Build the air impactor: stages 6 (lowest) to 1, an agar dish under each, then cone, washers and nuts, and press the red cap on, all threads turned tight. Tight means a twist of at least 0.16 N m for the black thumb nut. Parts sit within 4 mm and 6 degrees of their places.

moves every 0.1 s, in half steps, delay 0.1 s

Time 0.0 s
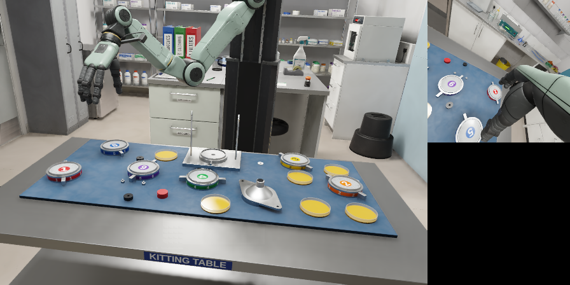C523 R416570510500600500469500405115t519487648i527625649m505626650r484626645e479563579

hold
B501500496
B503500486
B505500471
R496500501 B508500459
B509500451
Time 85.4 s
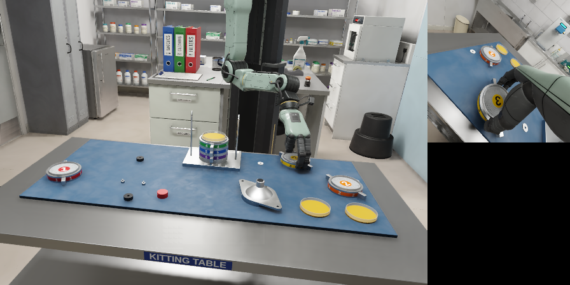C523 R577619509500600500512500401093t519501649i531613650m508613650r487549571e526565613

R488418501500512500500
R482406501500514500500r500502499
R471404499500516502500
R458406498500520502500
R444412500500522500500
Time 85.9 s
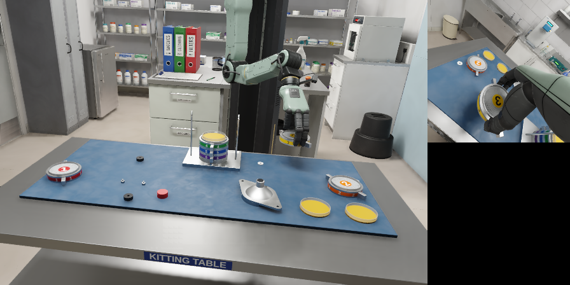C523 R573596509500600499501499400093t519501649i531613650m508613650r486552568e527565611

R434420500502522500500
R424430501502522501500
R417440498500522502500
R411448498500524502500
R405456499500524502500
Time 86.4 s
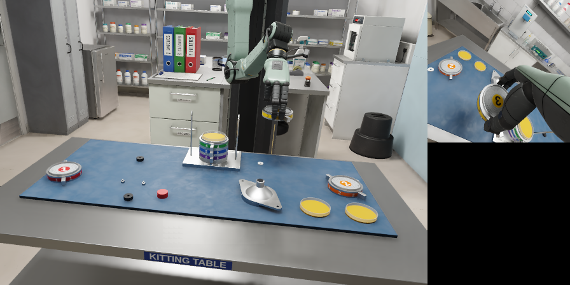C523 R554576509501600499480500402093t519501649i531613650m508613650r487552568e528565607

R401462500500524502500
R401466500502524501500
R401468500500522502500
R399474499500522502500
R401496500501520504500
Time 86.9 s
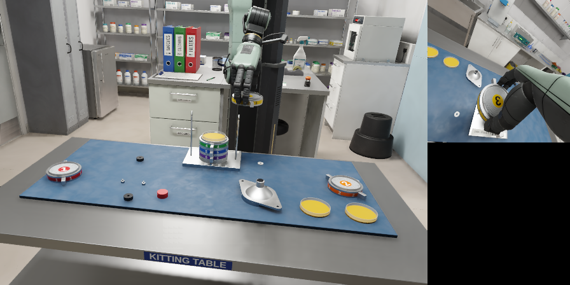C523 R528565509501600499459500409093t519501649i531613650m508613650r487552568e527565603

R409522498500520502500
R426550500500518502500
R449578501500516502500
R473594501499512502500
R490594501499508502500
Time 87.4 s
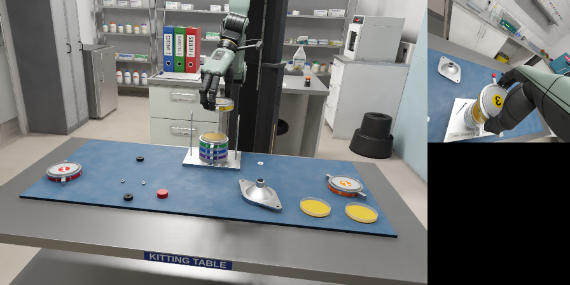C523 R506574509501600500444501417093t520501649i531613650m508613650r487552568e526565607

R496578501
R498556500500502502500
R500534500
hold
R500502502
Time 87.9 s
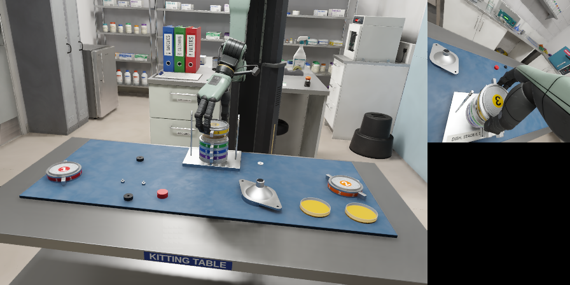C523 R505592509500600501441500420093t519501649i531613650m508613650r487552568e526565616

hold
hold
R500510500
R500520500
R500522500500498500500
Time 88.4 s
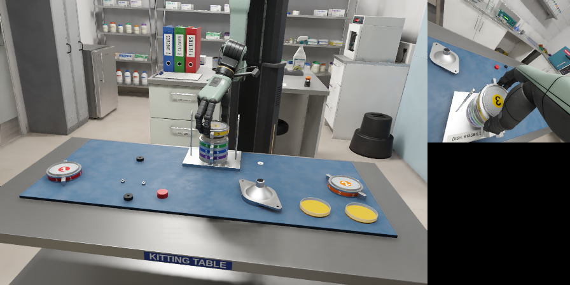C523 R505594509500600500441500419093t519501649i531613650m508613650r487552568e526565617

R500518500
R500516500
R500512500
R500508500
hold
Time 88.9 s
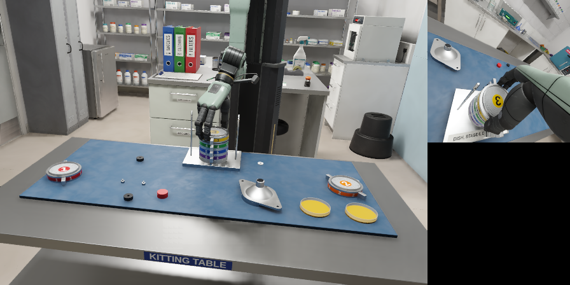C523 R505599509500600500441500419093t519501649i531613650m508613650r487552568e527565619

hold
Rt500517501i499491501m500491500
R500498500t500506500i500497500m500497500
R500496500t500499500i500501500m500501500
R500494500
R500484500i500501500m500501500
R500470500500498500500t500500501i500501500m500501500
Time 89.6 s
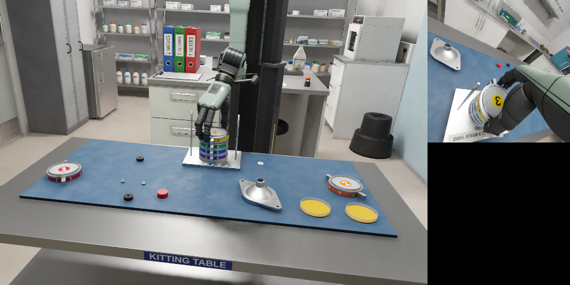C523 R505598509500600500441500419096t519499648i531615650m508614650r487552568e527565619

R503444497500496500500t500498500i500503500m500503500
R511422493500494500500t500494500i500505500m500505500r500498504
R523410484500492500500i500503500m500504500r500499506
R534412473500492500500m500502500r500499506
R553426458502490500500r500499506
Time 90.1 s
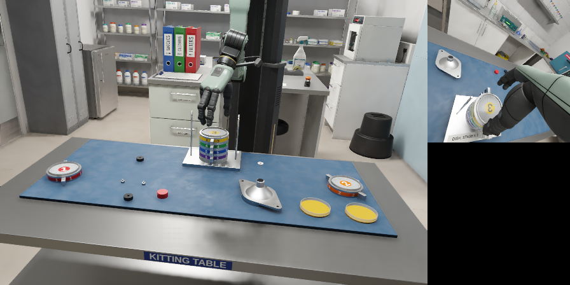C523 R507582508500600499445499416105t519494649i531619650m508619650r487550571e526565611

R571446447502490500500r500498505
R580472441502488500500r500498505
R583494438500488500500
R585510435500488498500
R585518437500488498500
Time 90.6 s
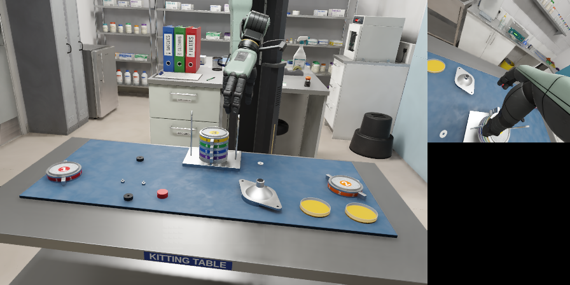C523 R526570493499600500454500411106t519493649i531619650m508619650r487548579e529563591

R583520438500486498500
R583522436498486499500
R585524435498486499500
R585524437498486499500
R583522438498488499500
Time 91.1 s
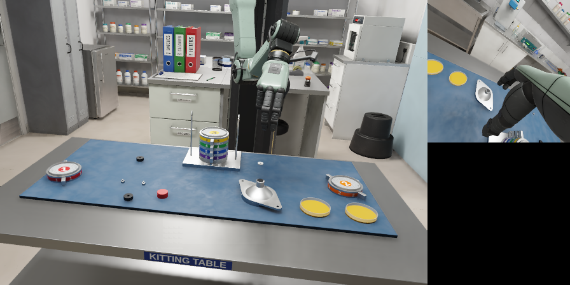C523 R550575476499600501465500406106t519493649i531619650m508619650r487548580e536559578

R581524438498488499500
R583524438498486499500
R583524438498486499500
R583522436498488499500
R581522436498490499500
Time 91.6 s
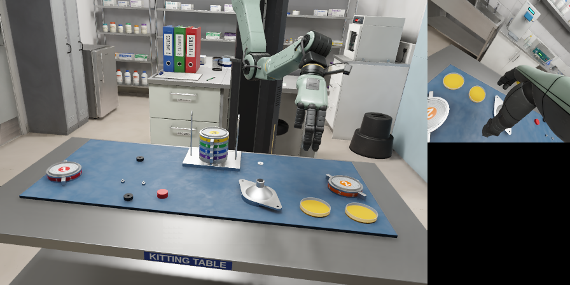C523 R573582458499600501477500403106t519493649i531619650m508619650r487548580e546551564

R579522439498490499500
R576522442498490499500
R567520448498492499500
R559516454498494499500
R552514460498496499500
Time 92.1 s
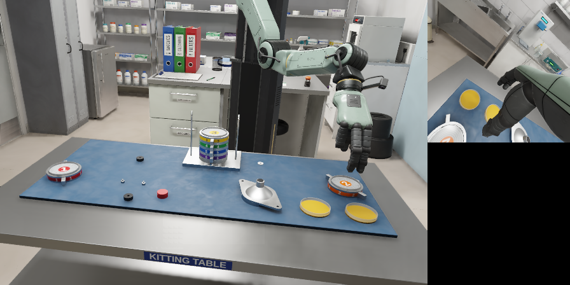C523 R595587442499600501486501401106t519493649i531619650m508619650r487548580e557537549

R542512469498496499500
R529510476
hold
R501500498500500498500
hold
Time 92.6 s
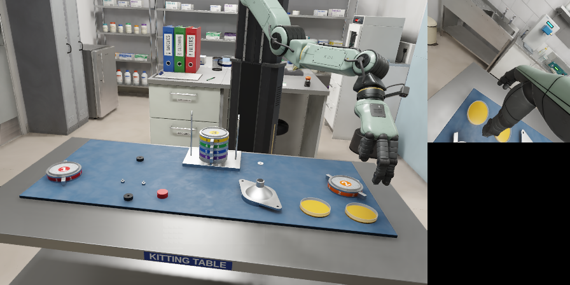C523 R605590435499600500489500401106t519493649i531619650m508619650r487548580e564525541

hold
hold
hold
R500502498
hold
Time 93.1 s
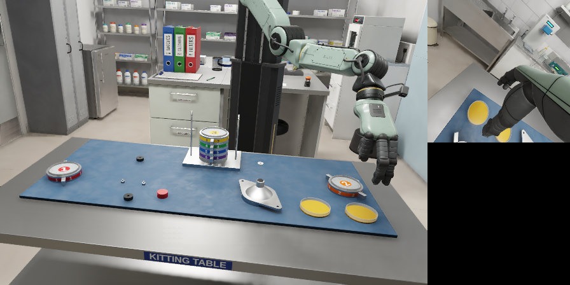C523 R605590435500600500489500401106t519493649i531619650m508619650r487548580e564525541

R498500499
hold
hold
hold
R500504500
R500518500e499520502
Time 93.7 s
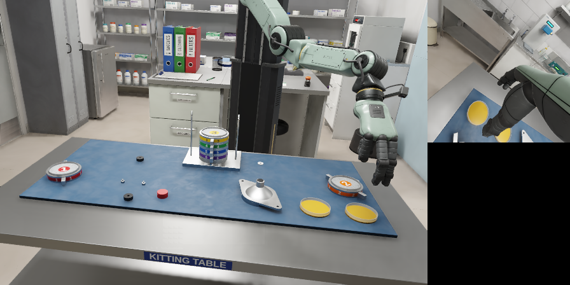C523 R605590434500600500489500401106t519493649i531619650m508619650r487548580e564525541

R500536500e499540502
R500548500e499548502
R500552500e500544500
R500550500e500542500
R500544500e500544500
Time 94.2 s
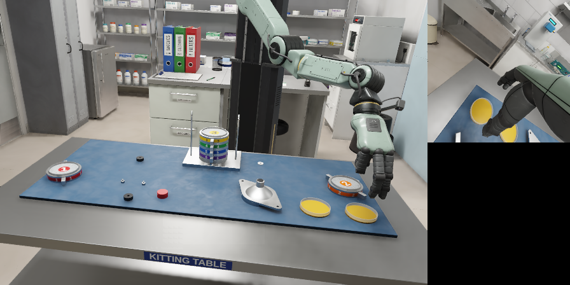C523 R605601434500600500489500401106t519493649i531619650m508619650r487548580e564534541

R500540500e499546502
R500532500e499548502
R500516500e499530502
Re499508502
hold
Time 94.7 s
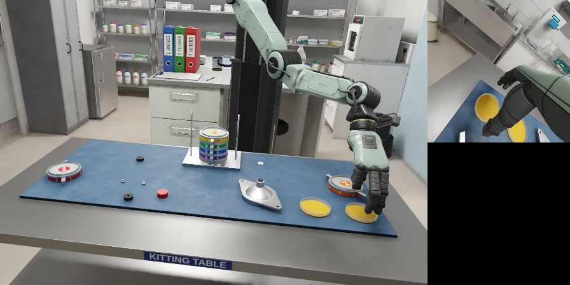C523 R605610434500600500489500401106t519493649i531619650m508619650r487548580e564545541

hold
hold
R500514500i500499500m500499500
R500528502t500504500i500495500m500496500
R500538502t500505500i500495500m500495500
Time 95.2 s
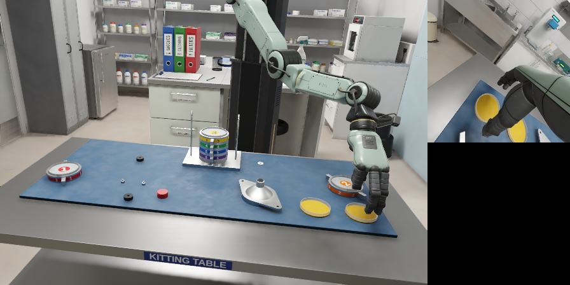C523 R605611434500600500489500401106t519493649i531619650m508619650r487548580e564545541

R500542502i500495500m500495500
R500536502t500504500i500496500m500495500
R500526500i500498500m500498500
R500512500t500510501i499495501m500495500r500500498
R500502500500500498500t500501500i500499500m500499500r500500501
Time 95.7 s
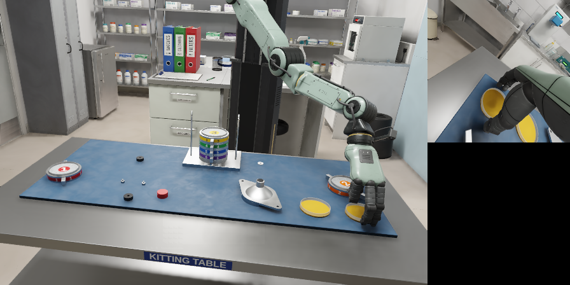C523 R605621435500600500489500401092t520500649i531611650m508612650r487548580e565542539

Rt500504500i500497500m500497500r500500499
Rt500496499i500502499m500501500r500500501
Ri500502500
Rm500502500
Rt500503500i500495500m500496500
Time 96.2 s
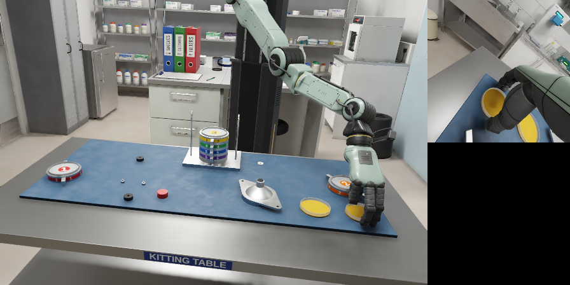C523 R605621435500600500489500401089t519502649i531610650m508610650r487548579e565542539

Rt500506500i500495500m500495500
Ri500496500m500495500
Rt500505500i500495500m500495500
Rt500505500m500495500
Rt500505500i500495500m500495500
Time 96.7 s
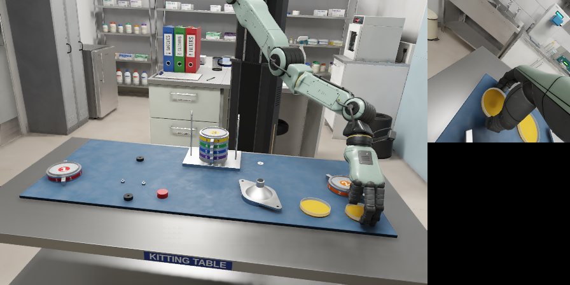C523 R605621435500600500489500401079t520507649i531605650m508605650r487548580e565542539

Rt500501500i500499500m501500500
Rt500504500i500498500m500499500r500500499
Rt500506500m500498500r500500496
Ri500497500
Rm500497499r500500496
Rr500500497
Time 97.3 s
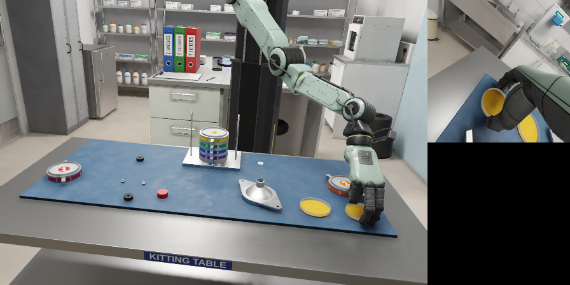C523 R605621435500600500489500401075t519509648i531603650m508603650r487548576e565542539

Rm500497500r500501497
R500492500r500501497
R500476500
R498454500
R499432502
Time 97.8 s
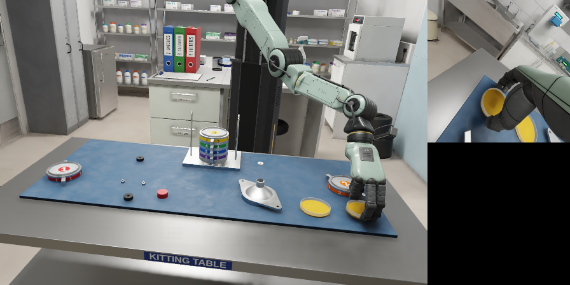C523 R605618434501600500489500401075t519509648i531603650m508603650r487549572e565543540

R499414502
R495402503
R488398509
R481396515
R470402522
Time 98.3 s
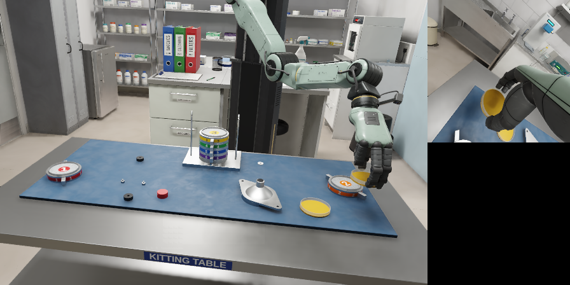C523 R603592436501600499489499401075t519509648i531603650m508603650r487549572e563548542

R460410529
R448420538
R435432545
R427450554
R422464557
